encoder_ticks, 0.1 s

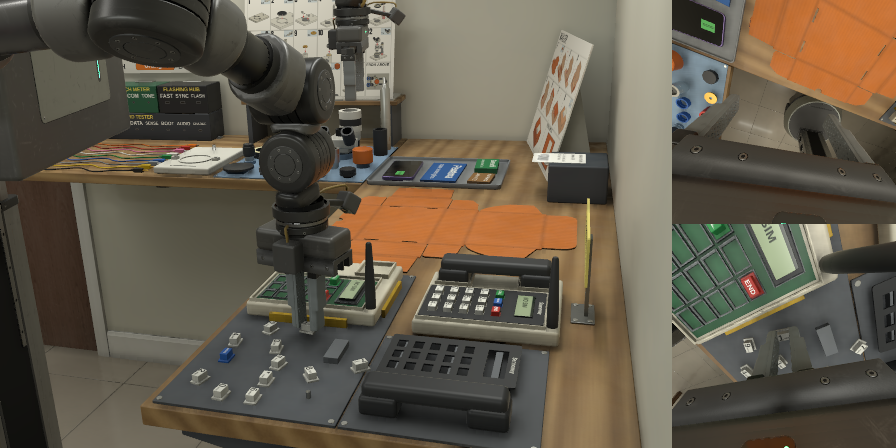R joints 99 24 -122 104 -61 2 -81, 505 -197 830, 0 0 -100, 93 -36 0, 15. L joints -46 135 44 106 -71 25 143, 495 396 1029, 0 0 -100, 0 -100 0, 110. Torso joints 701. Base. Camera 691 -1047 1240, -16 94 -31, 99 15 -5
3178,2317,662,3226,1356,2071,1126,15,1522,3579,2554,3256,1242,2330,3674,110,701,0,0,2048

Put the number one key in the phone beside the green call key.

3193,2311,701,3238,1318,2088,1309,12,1522,3578,2553,3255,1243,2330,3673,110,701,0,0,2048
